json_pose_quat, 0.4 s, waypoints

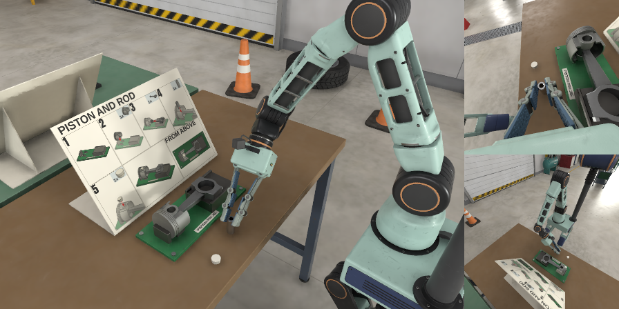R 376 211 54, -12 71 -69, 99 16 0, 19. Base. Camera -30 717 728, 50 -62 -60, -78 -63 1
{"arm": {"position": [0.376, 0.211, 0.054], "rotation": [0.298, -0.597, -0.701, -0.253], "gripper": 0.019}, "base": [0.000, 0.000, 0.000]}

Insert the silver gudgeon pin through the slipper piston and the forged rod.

{"arm": {"position": [0.450, 0.272, 0.159], "rotation": [0.239, -0.728, -0.563, -0.310], "gripper": 0.000}}
